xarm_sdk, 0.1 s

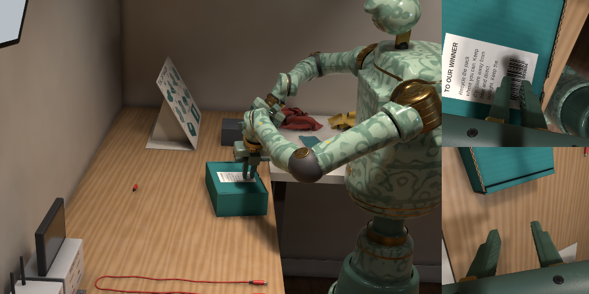R 436 -235 151, 53 9 -84, 83 16 53, 40. L 447 -52 90, 6 -32 -94, -98 -18 0, 13. Base. Camera 549 1679 874, -1 -93 -37, -100 -1 4
right.set_servo_cartesian([435.5, -235.1, 151.2, 147.7, 0.7, 100.6])
right.set_gripper_position(310)
left.set_servo_cartesian([446.6, -51.8, 89.5, -179.7, -19.2, -79.9])
left.set_gripper_position(97)
base.move(0.0, 0.0, 0.0)

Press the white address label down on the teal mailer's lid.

right.set_servo_cartesian([436.3, -235.2, 150.9, 147.7, 0.7, 100.6])
left.set_servo_cartesian([446.7, -50.6, 92.1, -180.2, -18.9, -79.7])
